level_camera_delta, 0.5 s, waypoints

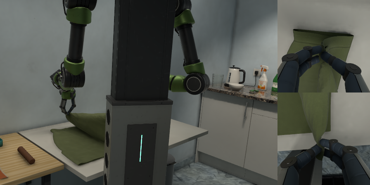R -60 399 1407, 0 100 0, 69 0 73, 0, tips 0 -12 144, 12 0 145, -12 1 145. L -406 489 1665, 0 100 0, 69 0 72, 0, tips 0 2 143, 12 -12 145, -12 -13 146. Base. Camera 605, 1 20 98, 100 -6 0

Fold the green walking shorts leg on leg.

R498500499t500527484i500479488m500480488 L498500499t500476484i500522490m500522490 B500500500
